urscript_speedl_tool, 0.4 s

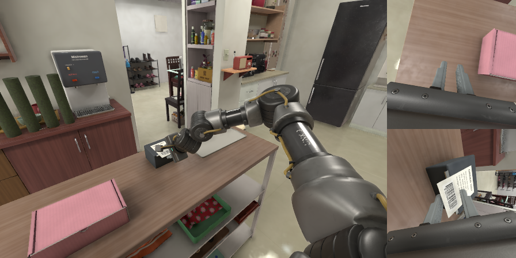R -116 452 634, -48 65 60, -40 -76 50, 35. L -485 391 136, -33 83 46, 81 -1 59, 20. Base. Head -38 28. Camera 1394, 0 47 88, 100 0 0

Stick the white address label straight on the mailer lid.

speedl(in_tool([-0.002, 0.023, -0.027, 0.00, 0.01, 0.00]), a=5) # right
rq_move(255) # right
speedl(in_tool([0.000, 0.000, 0.000, 0.00, 0.00, 0.00]), a=5) # left
rq_move(209) # left
set_base([0.000, 0.000, 0.000])
set_head([0.00, 0.00])
